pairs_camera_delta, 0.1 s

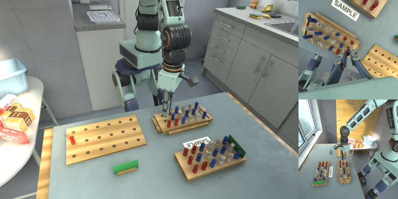R 68 40 700, -4 78 62, -44 55 -71, 13. Base. Camera 563, 4 -78 -63

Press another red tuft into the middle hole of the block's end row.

position x=+0 y=+12 z=+9 rotation rx=-0.1 ry=+0.0 rz=-0.1 grip=-13 | base forward=+0 left=+0 turn_left=+0.0
